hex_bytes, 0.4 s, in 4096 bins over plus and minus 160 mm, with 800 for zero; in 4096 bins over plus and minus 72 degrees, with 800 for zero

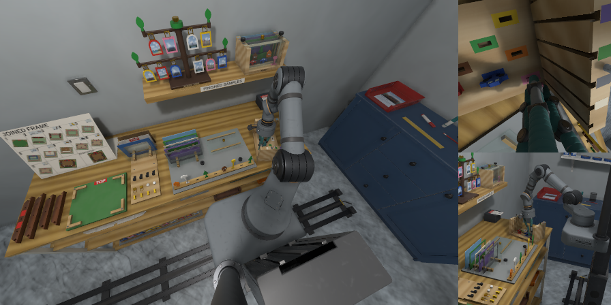R 203 805 534, -1 97 -24, 55 -19 -81, 11. Camera 863, 0 84 54, 100 0 0

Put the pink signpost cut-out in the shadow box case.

7EA805818817826804CB7
